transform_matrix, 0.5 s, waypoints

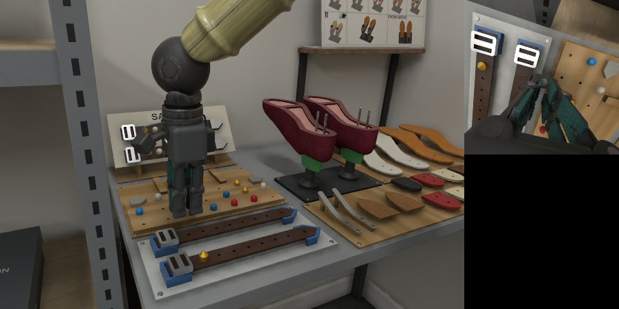R 779 55 46, 1 0 -100, 100 -4 1, 12. Camera 291 218 325, 83 -43 -35, -45 -89 2
matrix: 0.038 0.999 0.005 0.779 0.999 -0.038 0.001 0.055 0.001 0.005 -1.000 0.046; gripper: 0.012

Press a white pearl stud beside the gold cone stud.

matrix: 0.039 0.999 -0.001 0.688 0.999 -0.039 -0.002 0.032 -0.002 -0.001 -1.000 0.045; gripper: 0.000
